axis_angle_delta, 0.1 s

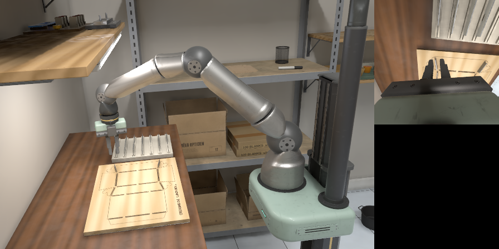R 629 -202 979, 1 0 -100, -98 -19 -1, 16. Base. Camera 456 963 1515, -9 -93 -36, -99 12 -5

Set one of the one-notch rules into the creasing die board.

position: 0.0 -4.6 0.0; rotation: -0.01 0.01 -1.00 3.1
